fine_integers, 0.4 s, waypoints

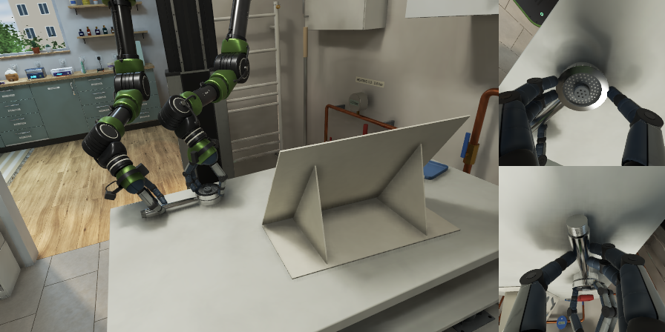R 541 -186 23, -6 47 -88, -99 -14 -1, 15, tips 0 -17 145, 12 17 146, -12 14 145. L 520 -47 40, -1 0 -100, 66 76 0, 69, tips 0 45 145, 12 -41 142, -12 -42 143. Base. Camera 1327 -82 480, -89 18 -43, 23 97 -8
54084,-18646,2309,-20935,18118,5211,1520,0,-1684,14466,1151,1729,14583,-1151,1363,14508,51984,-4745,3990,-10963,-29371,-14,6920,0,4478,14536,1151,-4127,14210,-1152,-4176,14296,0,0,0

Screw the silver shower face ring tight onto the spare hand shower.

54118,-18671,2222,-20968,18120,5201,65,0,123,13751,1152,-167,13782,-1152,79,14012,52095,-4700,3923,-14002,-28174,17,7637,0,4939,14533,1152,-4415,14641,-1152,-4567,14624,-6,6,1
